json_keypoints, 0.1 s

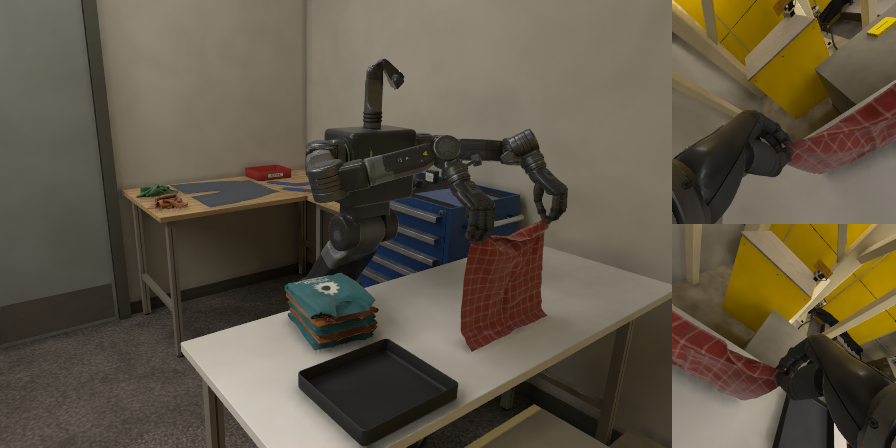R 579 -141 1102, 3 0 -100, 100 1 3, 0, tips 17 46 122, 22 58 126, 4 54 125, -13 51 121, -28 53 110. L 577 158 1100, 2 0 -100, -100 0 -2, 0, tips 18 -46 121, 23 -59 126, 4 -54 124, -13 -52 122, -28 -53 109. Base. Camera 1322 -1121 1482, -77 57 -29, 59 81 2
{"right": {"points": [575.9, -141.5, 1222.1, 568.9, -141.3, 1101.9, 588.9, -141.2, 1102.4], "thumb": [16.9, 45.8, 121.6], "index": [21.5, 57.6, 125.7], "middle": [4.3, 54.0, 124.6], "ring": [-12.6, 50.5, 121.4], "little": [-27.9, 52.8, 109.6]}, "left": {"points": [574.5, 157.5, 1220.3, 567.1, 158.0, 1100.1, 587.1, 158.1, 1100.5], "thumb": [18.5, -46.3, 121.0], "index": [22.6, -59.1, 125.9], "middle": [4.0, -54.1, 124.1], "ring": [-12.9, -51.7, 121.8], "little": [-27.9, -53.2, 109.4]}, "base": [0.0, 0.0, 0.000]}

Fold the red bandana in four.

{"right": {"points": [555.1, -140.6, 1210.8, 549.3, -141.0, 1090.5, 569.3, -140.9, 1091.3], "thumb": [18.0, 61.5, 114.2], "index": [20.1, 43.0, 119.5], "middle": [4.6, 49.4, 122.4], "ring": [-12.5, 51.1, 121.4]}, "left": {"points": [552.9, 158.0, 1210.0, 547.7, 158.4, 1089.7, 567.6, 158.5, 1090.5], "thumb": [18.1, -60.7, 114.2], "index": [20.5, -43.2, 119.8], "middle": [4.4, -49.8, 121.9], "ring": [-12.9, -51.6, 121.8]}, "base": [0.0, -0.1, 0.000]}
